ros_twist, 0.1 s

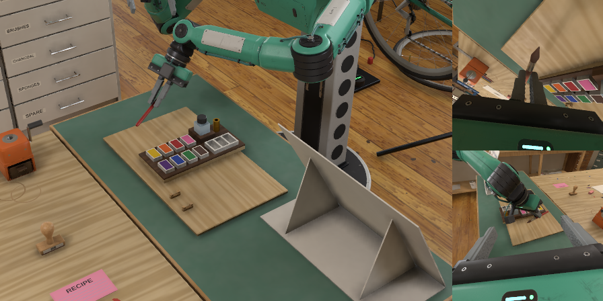R 528 -126 1075, 42 86 -31, 91 -37 19, 110. L 671 62 910, 61 -1 -80, -40 86 -32, 8. Camera 1593 1439 1975, -52 -61 -60, -76 65 0

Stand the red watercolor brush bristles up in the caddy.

right_twist: {linear: {x: 0.000, y: 0.000, z: 0.000}, angular: {x: 0.00, y: 0.00, z: 0.00}}
right_gripper: {position: 0.110}
left_twist: {linear: {x: -0.076, y: 0.087, z: 0.066}, angular: {x: -0.75, y: 0.32, z: 1.02}}
left_gripper: {position: 0.000}
